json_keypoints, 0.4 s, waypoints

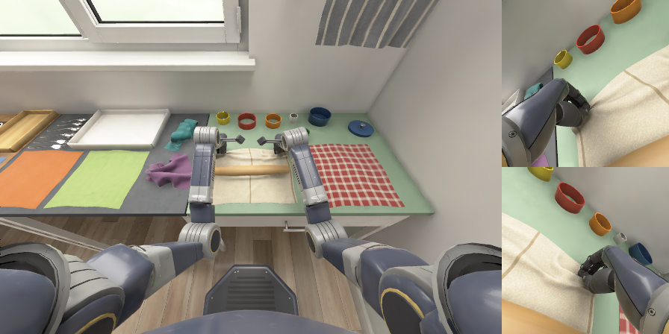R 617 -121 813, 4 0 -100, 100 0 4, 0, tips 15 53 119, 24 54 124, 4 53 123, -13 52 122, -28 54 109. L 617 123 815, 2 0 -100, -100 0 -2, 0, tips 15 -53 119, 17 -58 125, 4 -52 123, -12 -51 122, -27 -53 109. Base. Head 0 53. Camera 107 0 1379, 61 0 -80, 0 -100 0
{"right": {"points": [611.5, -121.8, 932.9, 606.8, -121.3, 812.6, 626.8, -121.3, 813.5], "thumb": [15.0, 53.2, 118.6], "index": [23.8, 53.5, 123.7], "middle": [4.2, 53.0, 122.7], "ring": [-12.6, 51.7, 121.7], "little": [-27.9, 53.8, 109.4]}, "left": {"points": [613.6, 122.7, 935.0, 606.6, 122.5, 814.8, 626.6, 122.5, 815.3], "thumb": [14.7, -52.8, 118.6], "index": [16.7, -58.4, 125.5], "middle": [3.7, -51.8, 123.3], "ring": [-12.3, -50.6, 121.8], "little": [-27.2, -52.8, 109.2]}, "base": [0.0, 0.0, 0.000], "head": [0.002, 0.919]}

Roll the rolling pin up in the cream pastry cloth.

{"right": {"points": [611.7, -121.6, 933.0, 606.2, -121.4, 812.7, 626.2, -121.4, 813.5], "thumb": [18.7, 70.1, 108.7], "index": [19.6, 39.1, 117.7], "middle": [4.2, 47.7, 120.5], "ring": [-12.6, 51.5, 121.6], "little": [-27.9, 52.8, 109.4]}, "left": {"points": [613.8, 123.2, 936.8, 606.1, 123.0, 816.6, 626.7, 123.1, 817.0], "thumb": [18.8, -69.7, 108.6], "index": [19.4, -37.7, 116.9], "middle": [4.4, -46.5, 120.5], "ring": [-12.3, -51.4, 121.8], "little": [-27.3, -53.1, 109.2]}, "base": [-0.1, -0.2, 0.000]}
